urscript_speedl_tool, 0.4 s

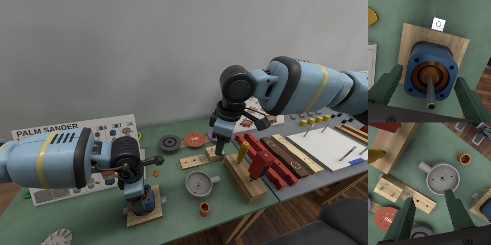R 120 315 296, 0 100 1, -46 1 -89, 44. L -152 473 217, 0 100 -2, 28 -2 -96, 78. Base. Head -16 36. Camera 566, 0 59 80, 100 0 0

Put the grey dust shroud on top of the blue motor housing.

speedl(in_tool([0.005, 0.050, -0.131, 0.01, 0.00, 0.93]), a=5) # right
rq_move(152) # right
speedl(in_tool([-0.132, -0.075, -0.144, 0.01, 0.17, -0.39]), a=5) # left
rq_move(75) # left
set_base([0.000, 0.000, 0.000])
set_head([0.00, 0.00])
